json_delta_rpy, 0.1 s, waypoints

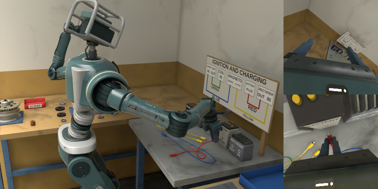R 583 -258 49, 33 0 -95, -1 -100 -1, 13. L 172 415 463, 96 -5 -29, 8 -91 41, 110. Base. Camera -214 -1315 732, 33 88 -34, 94 -34 3

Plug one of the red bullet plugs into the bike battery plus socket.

{"right": {"position": {"x": 19.6, "y": 0.8, "z": 3.0}, "rotation": {"roll": 0.1, "pitch": 5.4, "yaw": 0.0}, "grip": 0.00}, "left": {"position": {"x": 0.3, "y": 0.2, "z": -0.1}}, "base": {"forward": -0.7, "left": -0.4, "turn_left": 0.0}}
